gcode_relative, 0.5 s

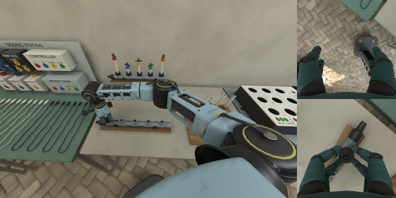R 519 14 873, 0 0 -100, 100 0 0, 21, tips 19 -19 131, 19 19 132, -19 19 131, -19 -19 131. L 328 377 1068, 0 0 -100, 0 -100 0, 112, tips 19 66 131, 19 -66 131, -19 -66 131, -19 66 131. Base. Head -29 47. Camera 123 -37 1388, 59 -34 -73, -49 -87 0

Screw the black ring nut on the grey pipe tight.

T1 G91 G1 X-0.4 Y-0.7 Z-0.5 A-0.1 B0.2 C-2.0 S0.0
T1 M100 (thumb) -1.0 10.2 -6.3
T1 M100 (index) 0.0 -20.3 -12.5
T1 M100 (middle) 0.0 -19.3 -11.6
T1 M100 (ring) 0.0 19.6 -11.6
